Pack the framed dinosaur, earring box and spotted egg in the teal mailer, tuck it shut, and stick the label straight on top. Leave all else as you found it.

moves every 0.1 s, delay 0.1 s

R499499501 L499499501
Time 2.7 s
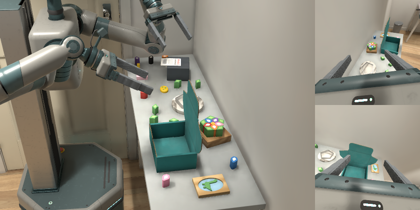C534 R491664524587549504513485402128e359655485 L519674620549557434420499440128e494711702

R499497501 L499497501
R499493501e501494500 L499493501e500495500
R499487501e501488500 L499487501e500489500
R498480501e501481500 L498480501e500482500
R498474501e501477499 L498474501e500476499
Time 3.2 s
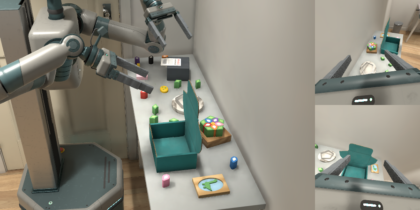C534 R491662524587549504513485402128e359654485 L519672620549557434420499440128e494709702

R498468501e502473499 L498468501e501470499
R499466501e503471499 L499466501e501468499
R499467501e502471499 L499468501e501469500
R499470502e502471499 L499470501e500472500
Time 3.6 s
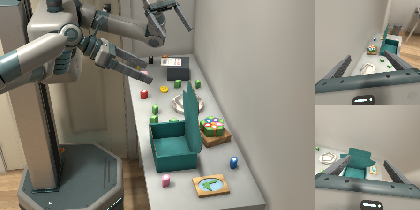C534 R490653523587549504513485402128e359645485 L519662620549557434420499440128e494700701

R499469502e501471500 L499470501e500471500
R499471501e501472500 L499471501e500473500
R499471501e501473500 L499471501e500473499
R499473501e501474499 L499473501e500475500
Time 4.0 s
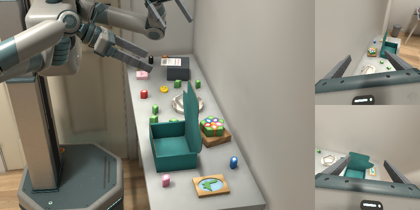C534 R491643524587549504513485402128e360636485 L519653620549557434420499440128e495690701

R499472501e501474499 L499473501e500474500
R499473501e501474499 L499474501e499475500
R498471501e501473500 L498472501e500474500
R498471501e501473500 L498472501e500474499
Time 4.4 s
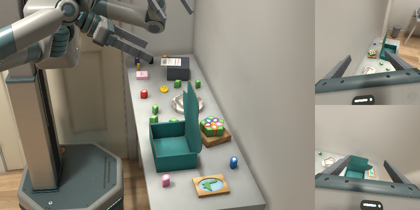C534 R491634523587549504513485402128e360627485 L519644620549557434420499440128e495681701

R498472501e501474500 L498472501e500474500
R499473501e501474499 L499473501e500475500
R499473501e501474499 L499473501e500474500
R499473502e501474499 L499474501e499475500
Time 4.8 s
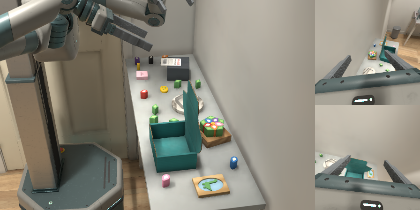C534 R490625523587549504513485402128e360618485 L519635620549557434420499440128e495672701

R499474502e500473500 L499474502e499476500
R499477502e499474500 L498477502e498479500
R498482501e499479500 L498482502e498484501
R498489501
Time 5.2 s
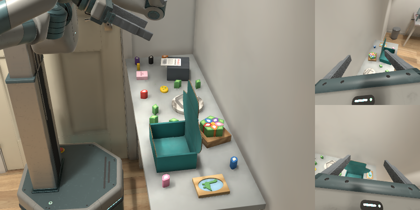C534 R491617524587549504513485402128e359609485 L519627620549557434420499440128e494664701

hold
hold
hold
B500499500
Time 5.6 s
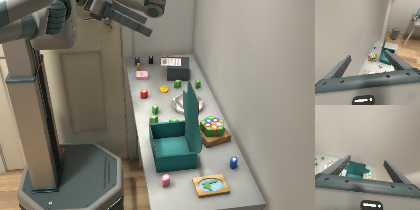C534 R491615523587549504513485402128e359606485 L519625620549557434420499440128e494662702

B498494500
B496487499
L498498498 B493479499
B491472499
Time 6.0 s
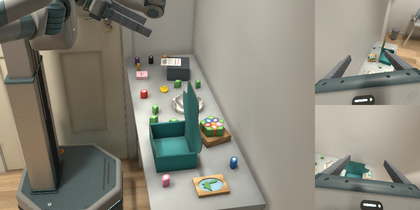C534 R490614521587549504513485402128e358606482 L518625617549557434420498440128e493662699

B488465498
B486459498
B485453498
B483447498
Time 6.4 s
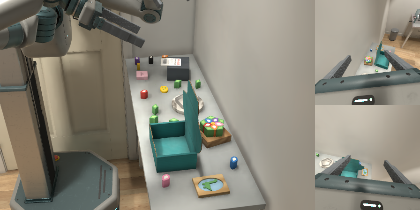C534 R485615503587549504513485402128e353607468 L514625599549557434420499440128e490661683

B481443497
B480440497
B480437496
B479435497
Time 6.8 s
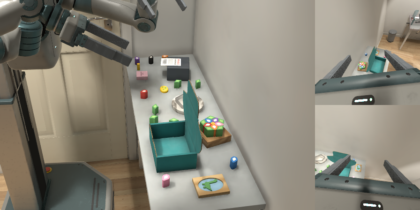C534 R477615477587549503512485402128e346606443 L507625573548557433419499441128e484661658

B478434497
B478434497
B479435496
B480437497
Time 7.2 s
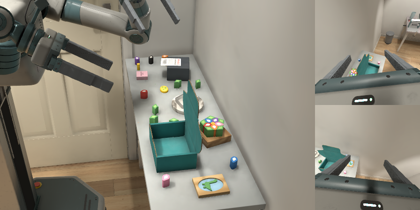C534 R469615447587549502511485402128e337606415 L499625542547557433419499442128e477662628

B480440497
B481444497
B483448497
B485453498
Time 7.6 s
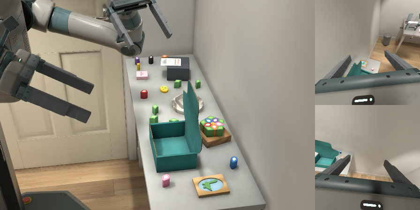C534 R460615420587549501510485402128e329606389 L492625515547557432418499442128e471662601

B487459498
B489465498
B491472499
B493480499
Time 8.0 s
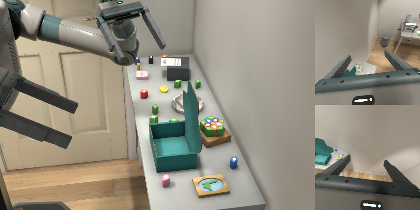C534 R455615402587549501509485402128e323606370 L487625497546557432418499443128e466662582

B496488499
hold
hold
hold
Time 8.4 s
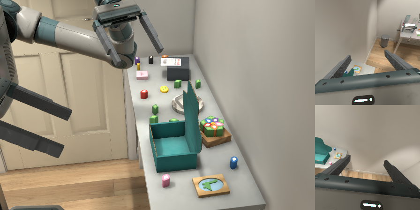C534 R453615398587549501509485401128e321606364 L486624493546557432418499443128e464662576

hold
hold
hold
hold
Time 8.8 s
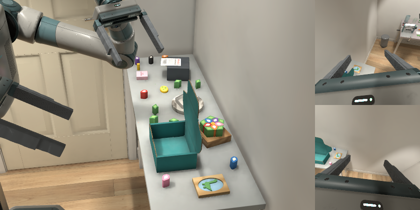C534 R454615398587549501509485401128e321606365 L486624493546557432418499443128e464662576

hold
hold
Le501498504
Le502493512
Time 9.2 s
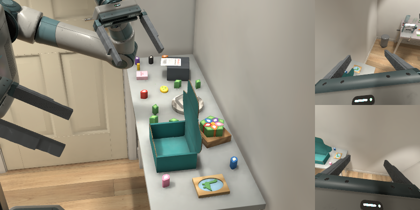C534 R454615398587549501509485402128e321606365 L486625493546557432418498443128e464662576

Le504488521
R500499501500500500471 L499499502500500500460e504486527
R509506505500500501500 L499507511498499498460e500495542
R521514509501499502500 L500515523496499496460e492511550
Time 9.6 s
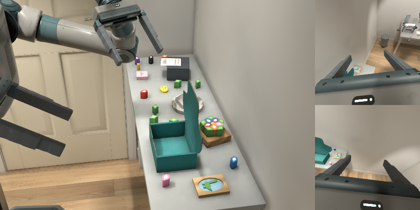C534 R454615398587549501509485401108e321606365 L486625493546557432418499443108e465658581

R534527515502498503500 L501527537493498494487e480538558
R543536520503498504500 L502535548490497492500
R547543524503498504500 L502539554489496490500
R547547526502498504500 L501541557488496490500
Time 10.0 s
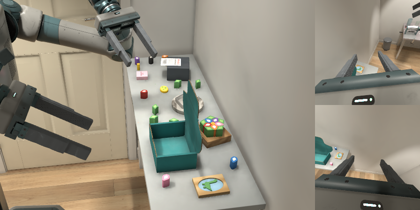C534 R465624402585553504512488401099e333606359 L487634505552548429420500440079e461667599

R544549528502499503500 L500541557488496489500
R541551529502499503500 L500541558489496489500
R539552532502499503500 L500541558489495489500
R537553533501499503500 L501541559489495489500
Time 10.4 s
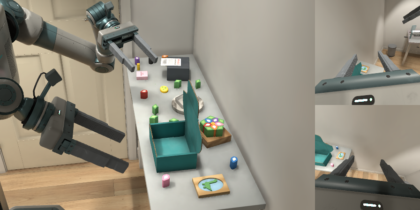C534 R481641411583556507514491401099e357614353 L488647523560531427423501437079e439692620

R536553534501499502500 L501542559488495489500
R534553535501499502500 L501541559488496489500
R533553536502499502500 L501541559488496489500e397528531
R532553537 L501541558488495489500e405514529
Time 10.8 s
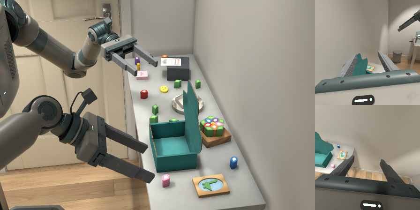C534 R493659422581558509516493401099e380628353 L488661542566514427426502433079e405708636

R530551537501499502500 L501539556489495490500e417500531
R527548536 L501536553489495490500
R522541531501500502500 L500530547490496492500e455465547
R517532525 L501524539493495494500e474460545
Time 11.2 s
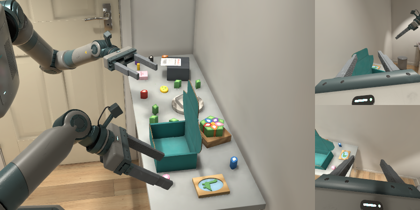C534 R503676434579560511517495402099e398644358 L488674560570497428428501430079e377709648

R512523519 L502519531495495496500
R510518516 L502516525497496497500e485495506
R509517514500499500500 L501515522497497498500e480519483
R509516513 L500512521497497498500e478530471
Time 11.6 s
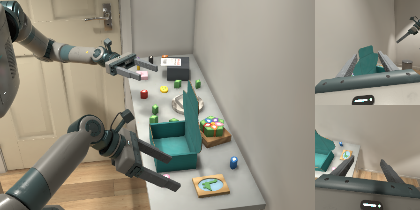C534 R508684440579561511517496401099e407653363 L489681570573490432432500427079e368700659

R512522519500499501500 L500516527497494500500e475523476
R518533528 L501523539497489503500e473505494
R522540536501500501500e531534530 L503527546499485507500e478479520
R522539537501500501500 L503524542500484509500
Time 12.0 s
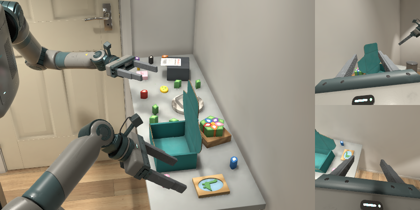C534 R513693447578562512518497402099e412660368 L490687580578489439438497422079e360707652

R520535535 L502519535501485510500e511428560
R520535535501499501500 L501517533501485510500e523417561
R523539539 L501519538502483513500e526421550
R525543544501499501500 L501522542503481515500e523433537
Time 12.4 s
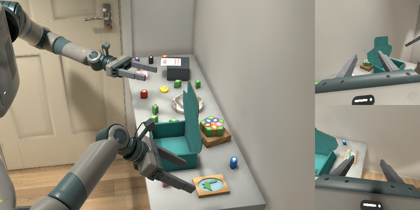C534 R521705459577563513518498402099e422671378 L491694592588498453453491412079e360688668

R527544548 L500524544503480516500e518449524
R527543551501500501500 L500525544503479516500
R528541552501500501500 L499524543503479516500
R525537550501499501500e532511545 L499523543503479516500
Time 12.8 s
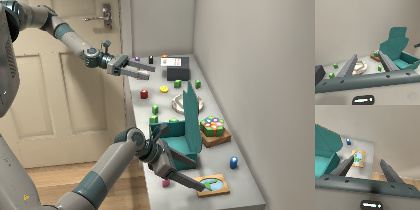C534 R530720475576564514519499402099e431682392 L492702606595515474476488404079e367669678

R521531543e539484533 L498523542503480516500
R516519529e537470519 L498523542503480516500
R509510515e525475510 L497522541503480516500
L496522541503480516500e510506497
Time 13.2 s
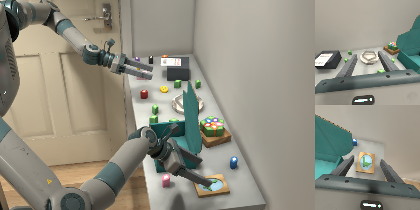C534 R537730488576564514519499402099e442682405 L492710621594533497501488401079e370664680

L496521541503480516500
L496522541503480516500
L497523543502480516500
L500526539502486517500
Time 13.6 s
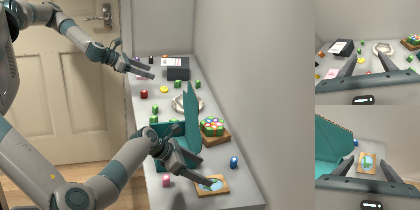C534 R538731489575564515520500402099e445679406 L491717634585549519525494403079e373665679

L506529531501497517500
L511530521499507517500
L514527512498514514500
L512519506497514510500
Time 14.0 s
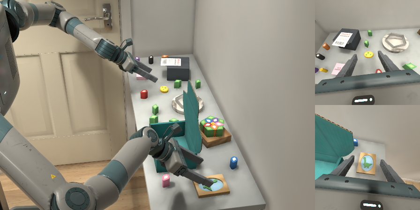C534 R538731489575564515520500402099e445678406 L493728645573564522528500404079e377665679

L507510502
hold
hold
hold
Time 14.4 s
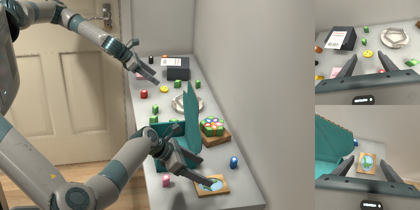C534 R538731489575564515520500402099e445678406 L496732646571569513519500402079e379662680

hold
hold
R499499499
R498498498 L499498498
L499497498
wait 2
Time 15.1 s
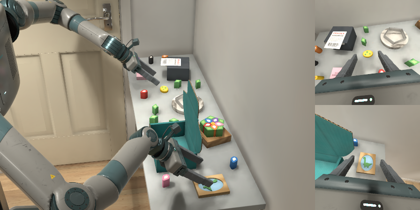C534 R537730489575564515520500402099e444678405 L496731645571569513518500402079e379661680

hold
hold
R506511500499499504504
R513522501499499508500
R518530503498498509500 L499499499
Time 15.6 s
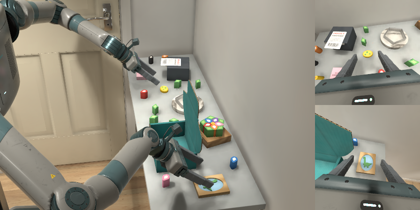C534 R538732489574566515520500402103e445678405 L496731645571569513518500402079e379661680

R519531503499499508500
R518528503
R516523502
R510515502
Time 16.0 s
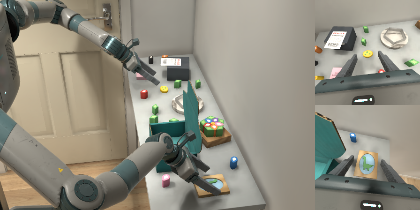C534 R545743490568572515521500402103e449679412 L496731645571569513518500402079e379661680

hold
hold
hold
R499499499500499500460
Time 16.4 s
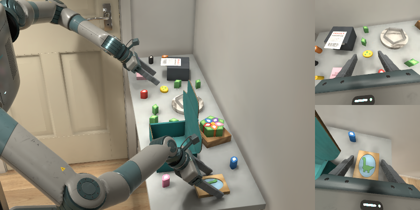C534 R547746491568572515521500402103e449680415 L496731645571569513518500402079e379661680

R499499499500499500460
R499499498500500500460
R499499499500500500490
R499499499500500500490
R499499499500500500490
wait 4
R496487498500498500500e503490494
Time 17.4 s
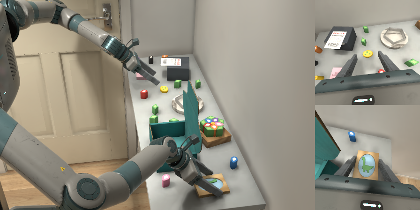C534 R547746490568572515522500402084e449680415 L496731645571569513518500402079e379661680

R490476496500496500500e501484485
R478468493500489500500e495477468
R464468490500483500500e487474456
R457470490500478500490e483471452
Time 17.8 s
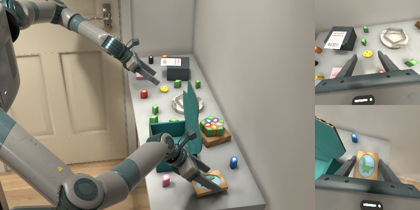C534 R543739489567572519528500404085e449676410 L496731645571569513518500402079e379661680

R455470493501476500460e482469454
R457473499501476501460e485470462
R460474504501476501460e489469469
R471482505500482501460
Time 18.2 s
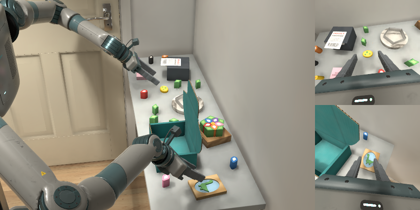C534 R529729488560572536552500415032e443667395 L496731645571569513518500402079e379661680

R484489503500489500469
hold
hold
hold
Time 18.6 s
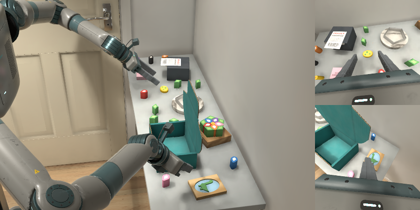C534 R524726489555572543562499422000e441661390 L496731645571569513518500402079e379661680

R500500499500501500540
R504503499500505500540
R509507499500509500540
R513511498500513500540
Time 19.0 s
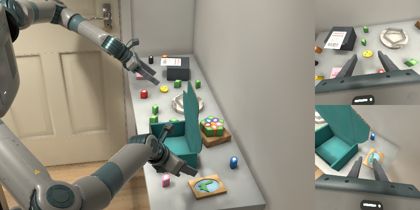C534 R524727489555572542560500420053e441661390 L496731645571569513518500402079e379661680

R515512497500514500540
R515513497500515500531
R515512497500515499500
R515512498500515499500
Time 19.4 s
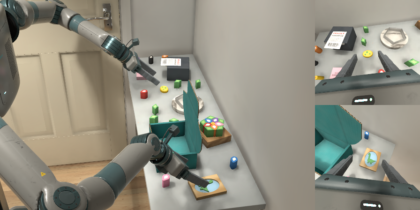C534 R530731488561572532547500412111e443667395 L496731645571569513518500402079e379661680

R515512498500514499500
R515514499500512500500
R515516499500510500500
R516519501500507500500e507511519
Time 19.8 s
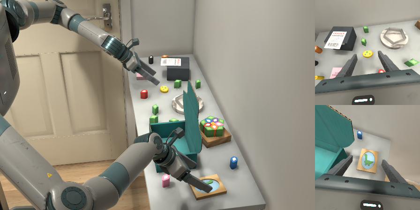C534 R535735488565572523533500406111e444673401 L496731645571569513518500402079e379661680

R516522503e507510519
R516522504e507509519
R515520504e505509517
R510514502e503506512
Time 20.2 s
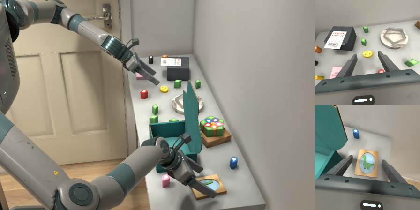C534 R540743489566572520529500404111e447677407 L496731645571569513518500402079e379661680

Re502503507
hold
hold
hold
R499499499500500500460
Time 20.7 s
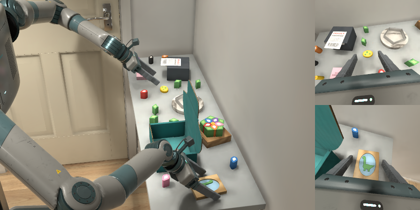C534 R543746489566572520529500404111e447678410 L496731645571569513518500402079e379661680

R499499499500500500460
R499499499501500500460
R499499499501500500490
R499499499500500500490
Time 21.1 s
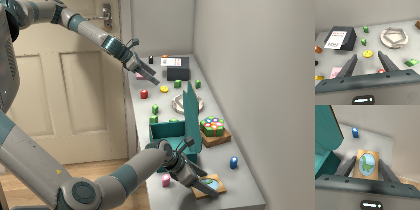C534 R543746489566572520529500404084e447678410 L496731645571569513518500402079e379661680

R499499499500500500490
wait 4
R496487498500498500500
R490474496500495500500
R478464494500489499500
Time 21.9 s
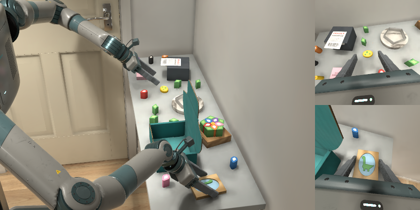C534 R542745489566572520529500404084e447678409 L496731645571569513518500402079e379661680

R466463493500482500500
R458465494500478500500e486465456
R457467497501475500500e487462459
R459470503501475501500
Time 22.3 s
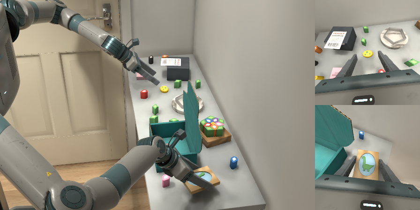C534 R534734487563572530544499410084e444670398 L496731645571569513518500402079e379661680

R462473508501474501500
R465475514500474501500
R468477519500474500500
R471480524500474500500
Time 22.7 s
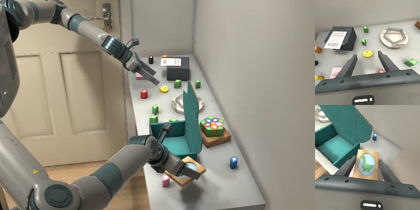C534 R521725489551572547568500427084e441659388 L496731645571569513518500402079e379661680

R475484529501475500500e514474506
R478488533501475500500e518478513
R481491537500475500500e522484520
R484494540500474500500
